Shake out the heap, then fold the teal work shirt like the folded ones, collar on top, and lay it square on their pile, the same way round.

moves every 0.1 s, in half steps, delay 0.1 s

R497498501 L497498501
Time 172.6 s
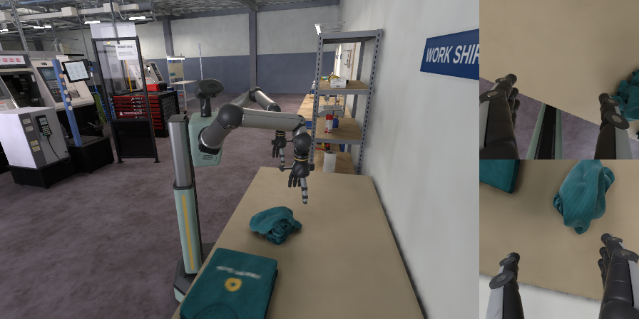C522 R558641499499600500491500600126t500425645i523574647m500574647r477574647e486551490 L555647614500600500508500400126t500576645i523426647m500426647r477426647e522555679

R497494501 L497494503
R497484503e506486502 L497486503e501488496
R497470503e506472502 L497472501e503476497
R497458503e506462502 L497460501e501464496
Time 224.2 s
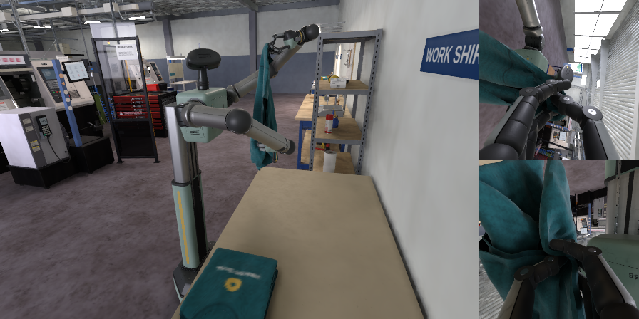C522 R525613594455517587411500454000t500504637i523495640m500517648r477498642e493556491 L537487599406526479475403495000t500495639i523508640m500481650r477503643e545518672

Rt500513491
hold
Rt500514491i500498500m500474490r500495498
hold
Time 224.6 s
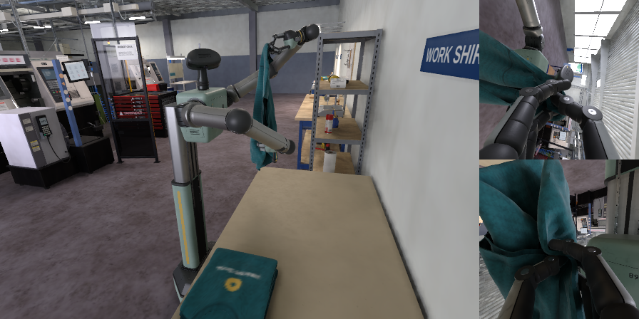C522 R525613594455517587411500454000t500505637i523494640m500517648r477497642e493556491 L537487599406526479475403495000t500495639i523508640m500481650r477503643e545518672

hold
Rm500473489
Rt500515490i500498499r500495497
hold
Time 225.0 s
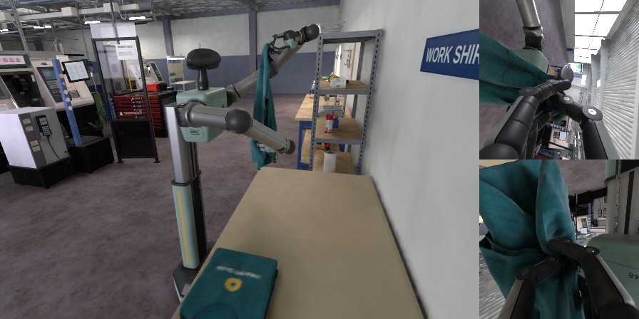C522 R525613594455517587411500454000t500505638i523493640m500517649r477496642e493556491 L537487599406526479475403495000t500495639i523508640m500481650r477503643e545518672

R497496497501502498500 L499498504500498500500
R500492487500508494500 L506498508500490500500
R502484473499514491500m500472488r500495498 L513500512500482500500
R504476461498518487500 L521500519500474500500
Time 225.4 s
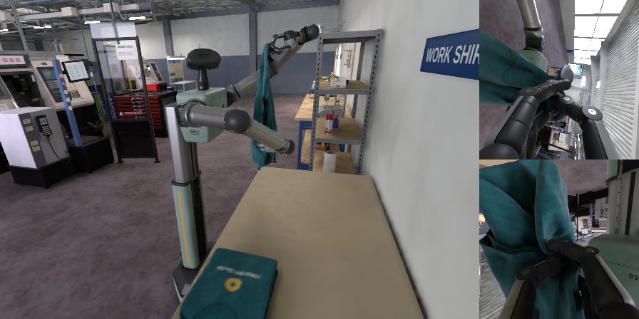C522 R525613592457518589410501456000t500506638i523492640m500517649r477496641e491556490 L538487599406526476475403494000t500495639i523508640m500481650r477503643e544519674

R504472455499522483500 L525498521500468500500
R506468454497524482500 L526500523500466500500
R506468454497522482500e433486460 L526502523502466501500
R508466454499522483500 L529502522502466501500
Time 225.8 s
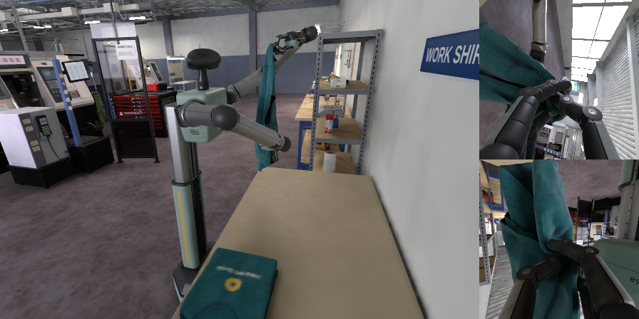C522 R528606582477524594405513473000t500506638i523492640m500517649r477493640e475549478 L545488604415525453478403488000t500495639i523508640m500482650r477503643e542520689

R508466454499524485500e432498468 L527504519500466500500
R508466456497524484500e428502469 L527504521500466500500
R508462456497524482500e434500477 L526504523501466498500
R508462456499522483500 L524504522501466498500
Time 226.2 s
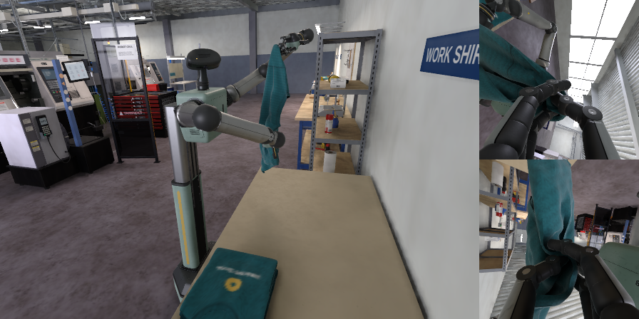C522 R531599572498527596404525490000t500506638i523492640m500517649r477493640e459548471 L552489608430525433482403482000t500496639i523508640m500482650r477503643e537520701

R509462459497522482500 L525506521500466500500
R510460461497524482500i500499500 L527506521500468500500
R510460461499524483500 L527506521500468500500
R510458461499524483500 L527506521500466500500
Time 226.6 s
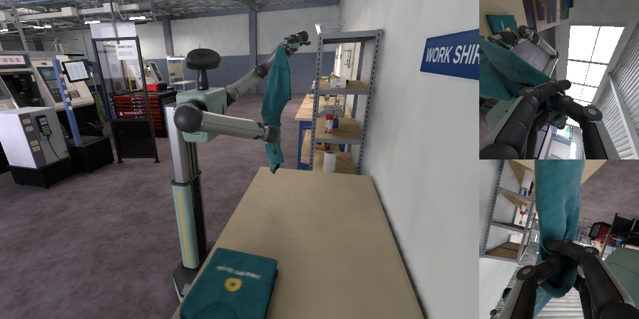C522 R533592564516528595407536505000t500506638i523492640m500517649r477493640e448548468 L558490611446526420486403479000t500496639i523508640m500482650r477503642e533521710

R512456462497522484500t500514490 L525506521500466500500
R511458466495522484500m500471488 L523506520501468498500
R513456466488522484500i500499499 L525508521503470499500
R513452466481520486500 L525508521502472501500
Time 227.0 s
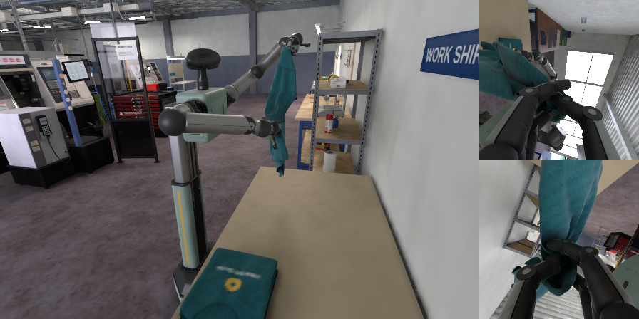C522 R537583555535527590414548520000t500506637i523492640m500517649r477493640e435550467 L565492615468526409491403476000t500496639i523508640m500482650r477504642e526523719

R515450467479520487500 L525510521502474501500
R514448469477520486500 L527512521504474501500
R514448469477520486500t500514490i500499500r500497499 L525514521504474499500m500530488
R514446469475520486500 L523514520503474499500
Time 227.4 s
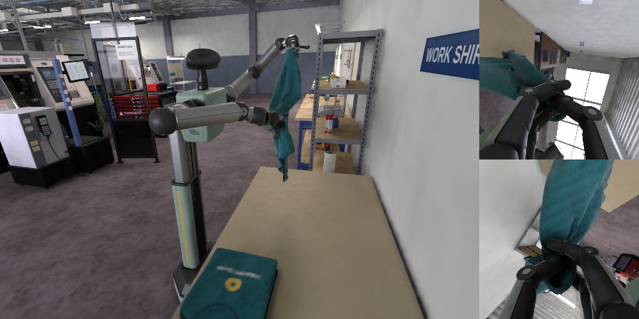C522 R542572546554536576425562524000t500507638i523491639m500517650r477493640e427548467 L572495620489528405498404472000t500496639i523508640m500482650r477504642e520524725

R513444471477518486500 L524516518502474501500
R513444471477518486500e498472506 L526518519502474501500t500483488i500501499
R515444471476520488500t500515490i500498499m500470487e498464506 L526518519503474499500
R515440471475520486500 L525520521502474501500
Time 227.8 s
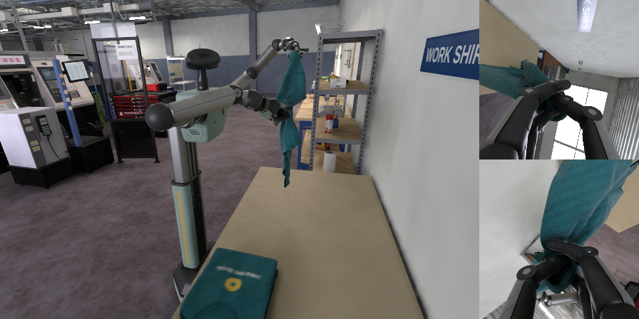C522 R545562540566541563434572522000t500507638i523491640m500517650r477492641e426545468 L578499624506529404503404471000t500496639i523508640m500482650r477504642e518526728

R515440473477520486500r500497498 L523522520504474501500
R517438474477520486500m500469487 L525524521504474501500
R517436474477520486500t500515489i500498499r500496498 L524524518503474499500
R517434474475520486500m500468487 L526526519503474499500
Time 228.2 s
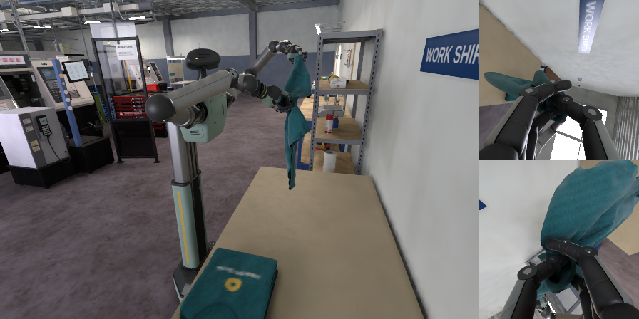C522 R550549533578544544445582518000t500507638i523491640m500518650r477492641e427537469 L584504628524531408509405470000t500496639i523509639m500482650r477505642e515528732

R518434476477520486500t500516489 L523524520502474501500
R518434476477520486500i500498500 L523526520502474501500
R518434476477520486500m500467486r500496498e516446522 L524528518502474501500
R517432478477520486500t500517488i500497499 L524528518502476501500
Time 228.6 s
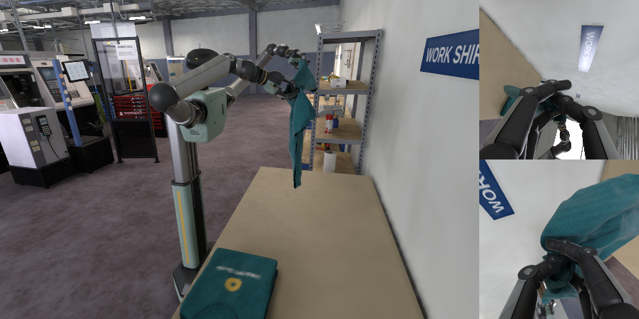C522 R555535527588541524456589509000t500507639i523490639m500518651r477492641e430528472 L591511632542533415515405471000t500495639i523509639m500482650r477506641e513531735

R517436480479518487500m500466486r500495498 L522526517503478499500
R513452485484514491500e525474514 L517520514502482501500
R507468490489510494500t500518487e523488507 L510512507502488501500
R502486494495504496500m500465485 L503504503
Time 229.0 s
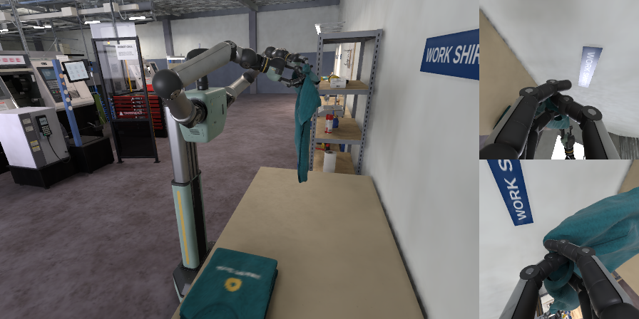C522 R560522522593535507465594500000t500507640i523488639m500519651r477491641e434519477 L596517636555534424520406473000t500495639i523509639m500481650r477507641e512533736

R497494497499502497500i500499500 L496498499500498500500
R494498498
Rt500518486
hold
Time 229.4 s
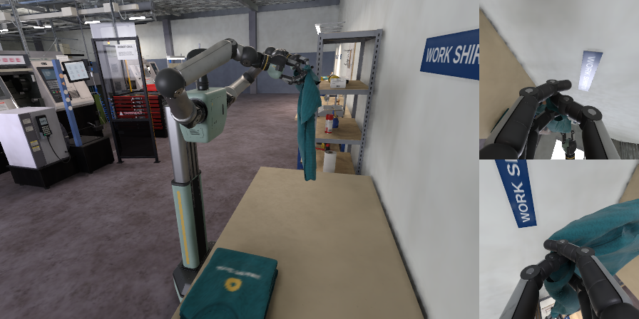C522 R560520522594534504466594499000t500507640i523487639m500519651r477490641e435518477 L597517637557534425521406473000t500495639i523509639m500481650r477507641e512534736

hold
L499500497
hold
hold
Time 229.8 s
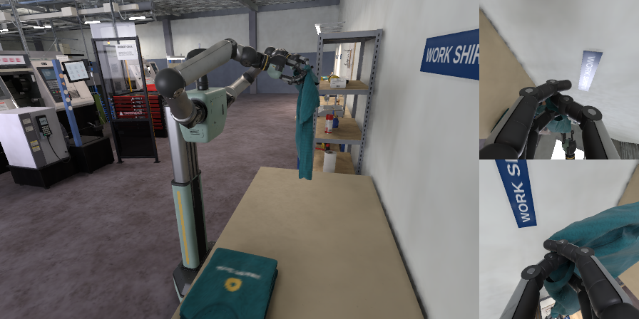C522 R560520522594534504466594499000t500507641i523487639m500519651r477490641e435518477 L597517636557534425521406473000t500495639i523509639m500481650r477507641e512533736

hold
L494496500
hold
hold
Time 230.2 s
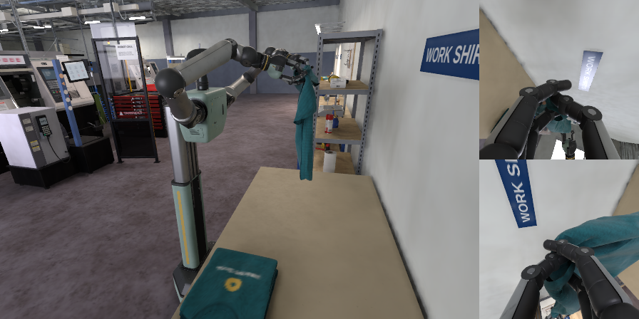C522 R560520522594534504466594499000t500508641i523487639m500519652r477490641e435518477 L597517636557534425521406473000t500495639i523509639m500481650r477507641e512533736

hold
hold
hold
hold
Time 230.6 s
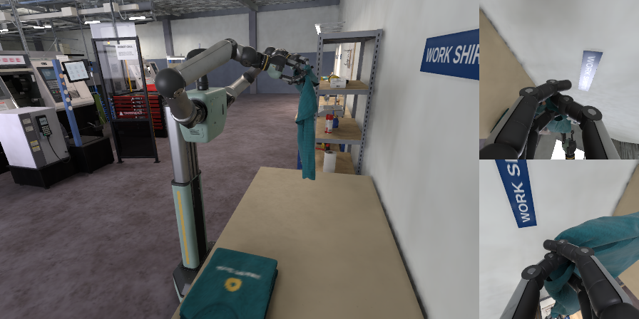C522 R560520522594534504466594499000t500507641i523486639m500519652r477490641e435518477 L597517636557534425521406473000t500495639i523509639m500481650r477507641e512533736

hold
hold
hold
hold
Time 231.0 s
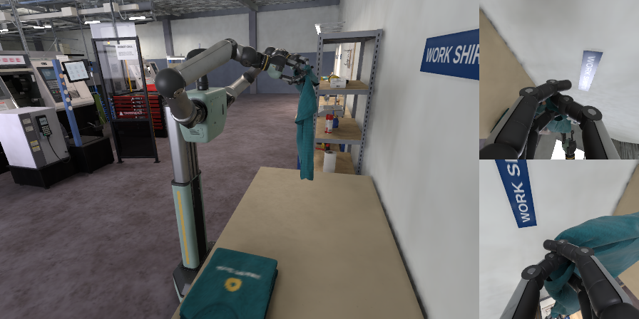C522 R560520522594534504466594499000t500507641i523486639m500519652r477490641e435518477 L597517636557534425521406473000t500495639i523509639m500481650r477507641e512533736

hold
hold
hold
hold
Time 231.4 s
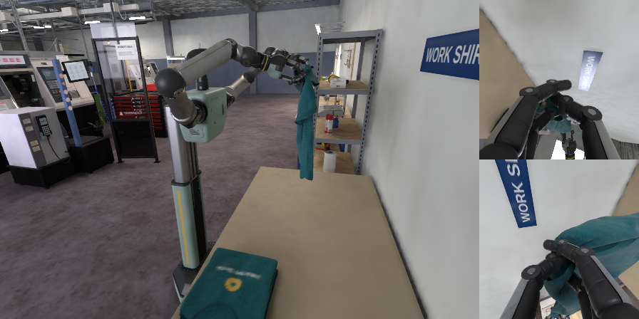C522 R560520522594534504466594499000t500508640i523486639m500520652r477490641e435518477 L597517636557534425521406473000t500495639i523509639m500481650r477507641e512533736

hold
hold
hold
hold
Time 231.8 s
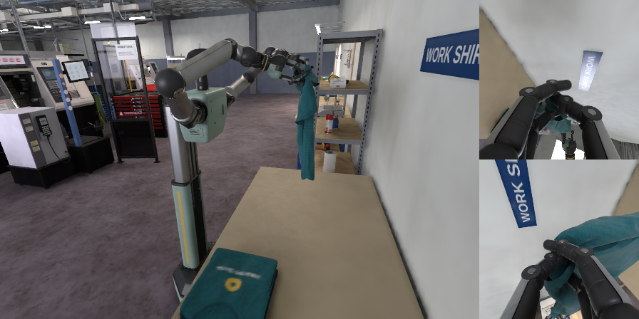C522 R560520522594534504466594499000t500507641i523486639m500519652r477490641e435518477 L597517636557534425521406473000t500495639i523509639m500481650r477507641e512533736

hold
hold
hold
hold
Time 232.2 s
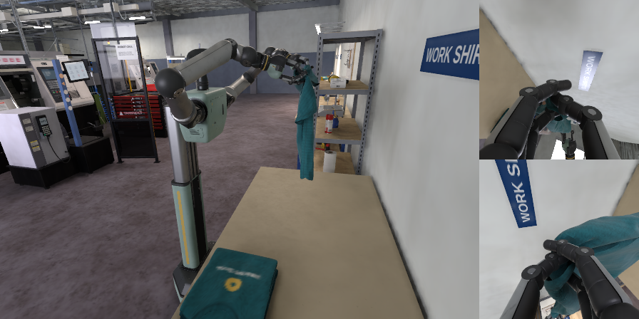C522 R560520522594534504466594499000t500508641i523486639m500520652r477490641e435518477 L597517636557534425521406473000t500495639i523509639m500481650r477507641e512533736

hold
hold
hold
hold
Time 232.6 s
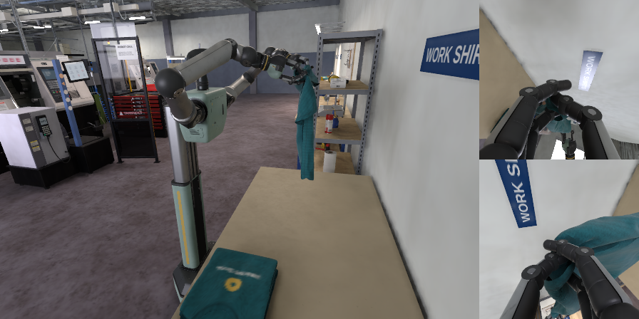C522 R560520522594534504466594499000t500507641i523486639m500519652r477490641e435518477 L597517636557534425521406473000t500495639i523509639m500481650r477507641e512533736

Rr500496498
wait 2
R502492501494500500500r500496497 L501514498496498505500
R508484501485502500500 L506530494491496510500
R516476503477504499500 L510548488486496517500
R520470504471504497500 L511564485483494522500e502522507
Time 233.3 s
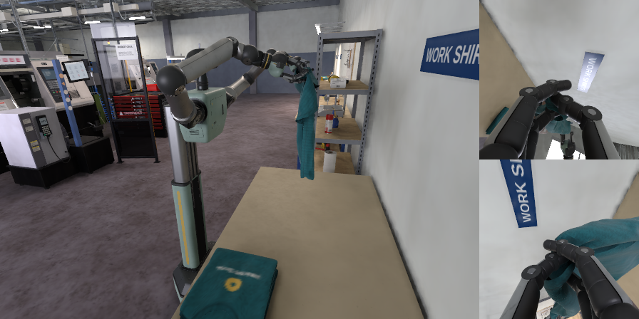C522 R562518521594534500466594492000t500508641i523486639m500520652r477490641e437516478 L598522635556534425526406477000t500495639i523509639m500481650r477507640e512535736

R522468505467504498500 L510568480480494523500
R522470505467504498500 L507566477478494522500
R521472507467504498500 L505566472479492525500
R521472507469504499500 L501562469480492523500
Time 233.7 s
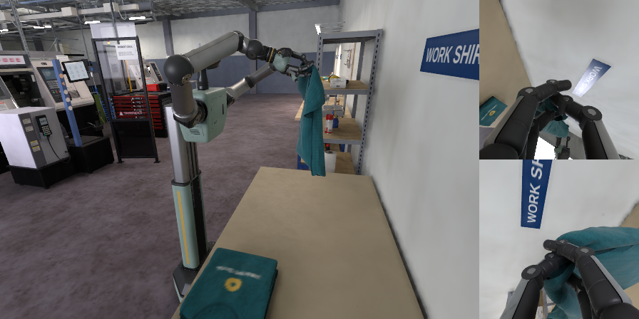C522 R568512522594532490467590471000t500507641i523486639m500519652r477489640e442508484 L601537630554532422544410493000t500495639i523509639m500481650r477507640e513541738

R521470507467504498500 L498562466480494523500
R521472507467504498500e522466536 L496562465480494523500
R520472509470504497500e521466538 L495562463480494523500
R520474510470504497500 L493560462480494523500
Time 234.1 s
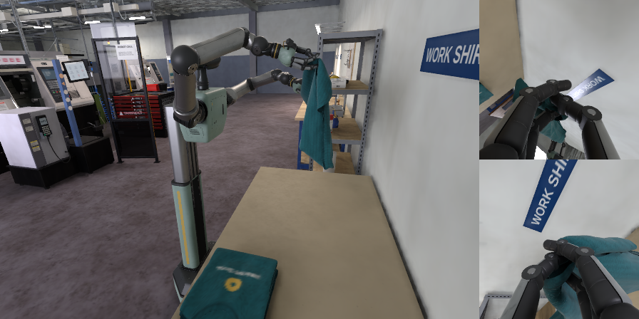C522 R574505524594526479467579448000t500507641i523486639m500519652r477489640e448499494 L602553621553529420561421511000t500495639i523509639m500481650r477507640e516545737

R520476509467504498500 L491560462480494523500
R522476509467506498500 L489560461480494523500e519506487
R522476511470506501500 L486558460480492523500m500531487e519504487
R521476513470506503500 L482556457480492523500e524506483
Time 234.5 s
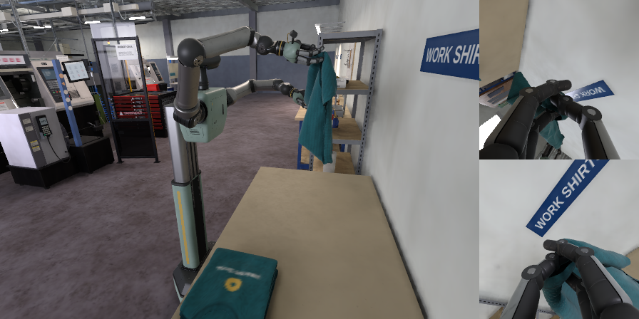C522 R579501526594520471466566433000t500508640i523486639m500520652r477489640e452494500 L601565614552527419571434524000t500495639i523509639m500481650r477508640e519547735

R519476512471508505500 L481556454480494523500e530508478
R520476515472510510500 L478556449480494523500e537510470
R522478517472512510500 L478554445480494523500e541510465
R521478519472512510500r500498499 L475554440480494523500e544510460
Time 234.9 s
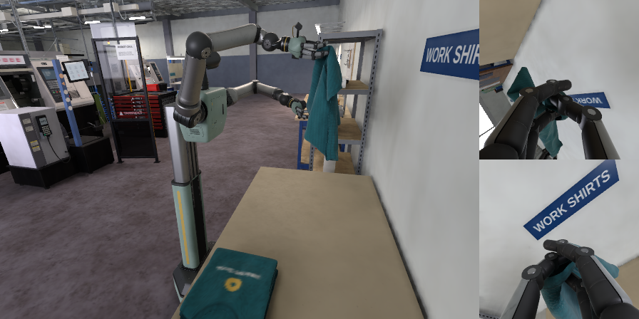C522 R585496529590518461458547423000t500507640i523486639m500519652r477488640e458488512 L597578603552524418580453537000t500495639i523509639m500481650r477508640e525549731

R524480518472512510500 L472552435482494524500e549512451
R523480520472512510500 L470552430482494524500e551516445
R521480519472510510500 L467550425481494521500e553522437
R521480521474510510500 L466550422481494521500
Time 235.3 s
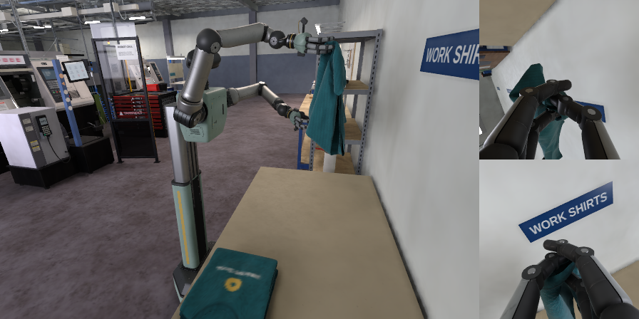C522 R591492533585515450448526419000t500508640i523486639m500520652r477488640e466484528 L592590589552521417585474546000t500494639i523509639m500481650r477508640e535551721

R521480521474512510500 L464548421482494524500
R520484523474510510500 L463546425483494522500
R515486519479508508500 L469534440486494517500e535532438
R508490513484506503500 L476522457490496512500e523522453
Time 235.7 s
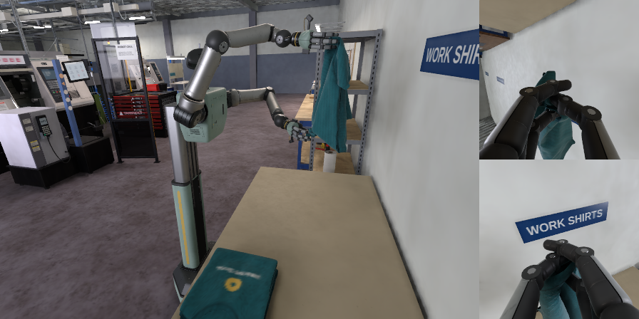C522 R597488539580511441440503420000t500509640i523486639m500520652r477487639e475485546 L585601571552518417585496553000t500494639i523509639m500481650r477509639e547560703

L484510476e515512473
L492502491r500501500
R494496498500500500500 L494498498500500500500
hold
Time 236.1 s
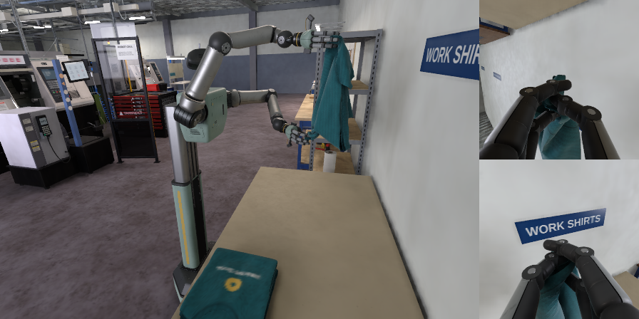C522 R597487540579509439439500421000t500508640i523486639m500519652r477487639e476485548 L583602568553517417585499553000t500494638i523509639m500481650r477509639e548562700

hold
hold
hold
R494498494
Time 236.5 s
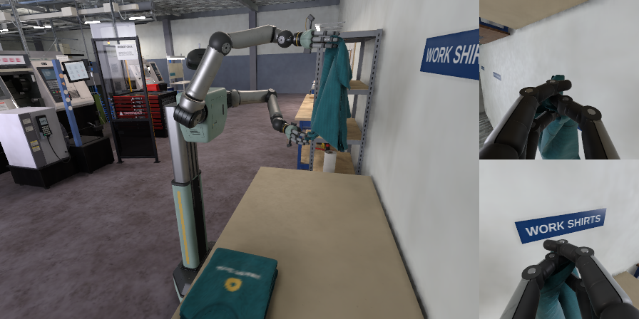C522 R598487540579509439439500421000t500508640i523486639m500520652r477487639e476485548 L583603568553517417585500553000t500494638i523509639m500481650r477509640e548562700

hold
hold
hold
hold
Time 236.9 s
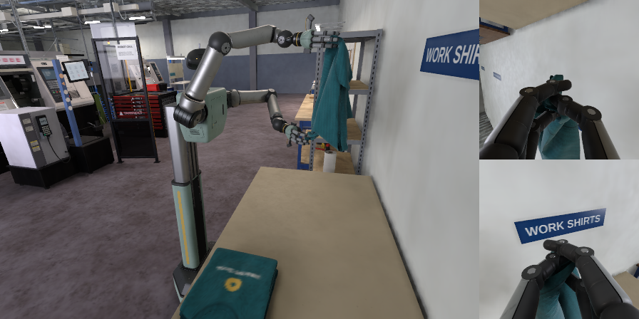C522 R597487539579509439439500421000t500508640i523486639m500519652r477487639e476485548 L583602568553517417585500553000t500494638i523509639m500481650r477509640e548562700

Lm500530488
Lt500493495i500493504m500523491r500493503
R495498496 Lt500521506i500470509m500499497r500475508
Lt500546508i500455509m500482498r500452508
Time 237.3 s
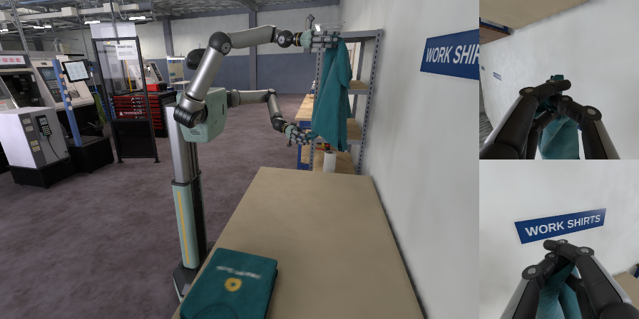C522 R598487539579509439439500421000t500508640i523486639m500519652r477487639e476485548 L583603568553517417585500553000t500495639i523506641m500481650r477507641e548562700

Lt500552506i500455504m500474497r500450504
Lt500544502i500470500m500474498r500461500
Lt500525499i500481498m500482498r500480498
Lm500491499r500492499
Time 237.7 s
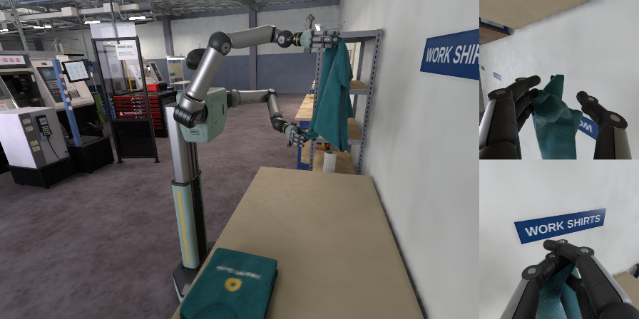C522 R598487539579509439439500421000t500508640i523486639m500520652r477487639e476485548 L583603568553517417585500553067t500543646i523460648m500458647r477456647e548562700

Lt500504499
Lm500499500
hold
hold
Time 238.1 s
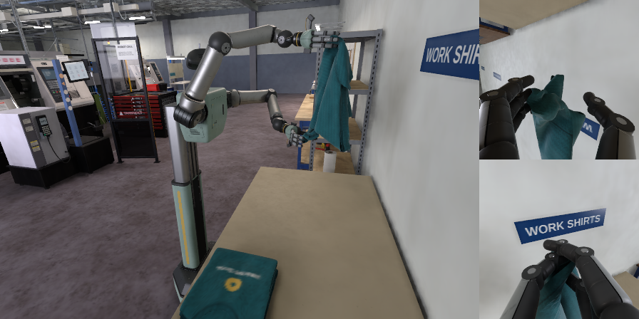C522 R598487539579509439439500421000t500508640i523486639m500519652r477487639e476485548 L583603568553517417585500553079t500549645i523453647m500452647r477452647e548562700

hold
hold
hold
hold
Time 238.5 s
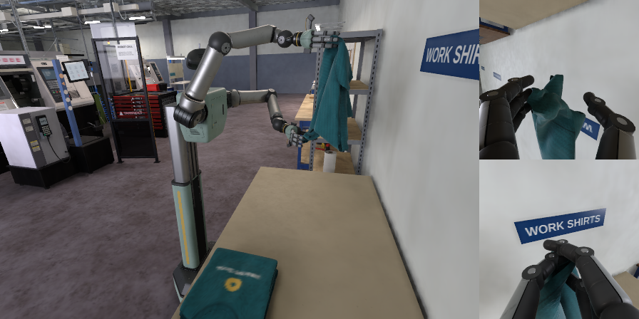C522 R598487539579509439439500421000t500508640i523486639m500519652r477487639e476485548 L583603568553517417585500553079t500549645i523453647m500452647r477452647e548562700

hold
hold
hold
hold
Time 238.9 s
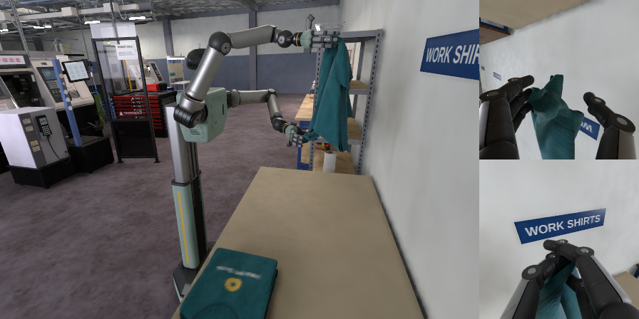C522 R598487539579509439439500421000t500509640i523486639m500520652r477487639e476485548 L583603568553517417585500553079t500549645i523453647m500452647r477452647e548562700

hold
hold
hold
L492498504
